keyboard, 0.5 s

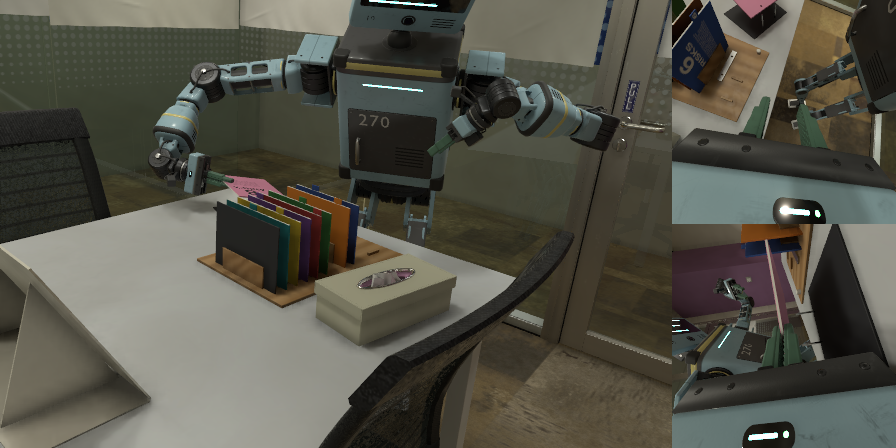R -270 478 1597, 96 12 -27, -15 99 -7, 3. L 281 314 1469, -59 71 38, 54 1 84, 39. Base. Camera 576, 2 34 94, 100 -7 0

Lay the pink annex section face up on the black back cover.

R> d8 f17 s3 q2 x3
